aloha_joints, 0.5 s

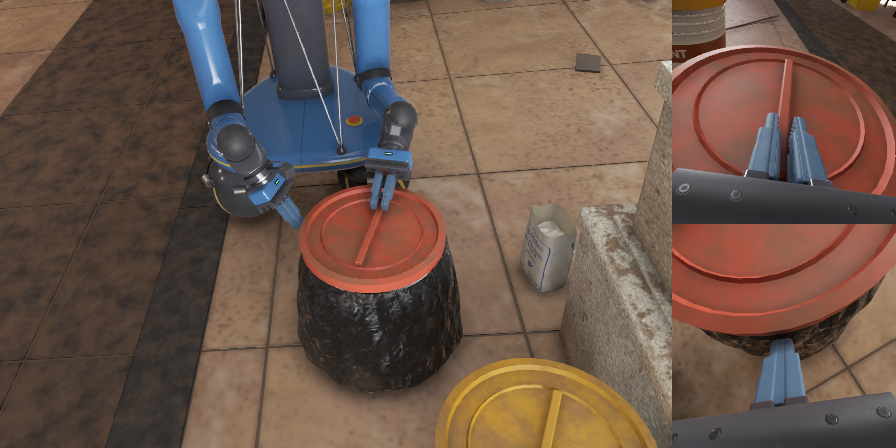R joints -17 15 101 23 -96 136, 536 13 309, 19 47 -86, 93 -38 0, 0. L joints 9 -14 122 35 -47 144, 536 195 349, 89 -28 -37, -30 -95 0, 13. Torso joints 67. Camera 1479 180 1153, -74 -7 -67, 0 100 -9
[0.163, -0.245, 2.124, 0.610, -0.824, 2.511, 0.14, -0.293, 0.270, 1.771, 0.403, -1.681, 2.367, 0.00, 0.067]

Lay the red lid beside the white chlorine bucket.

[0.162, -0.216, 2.217, 0.548, -0.936, 2.601, 0.00, -0.293, 0.270, 1.771, 0.403, -1.681, 2.367, 0.00, 0.067]
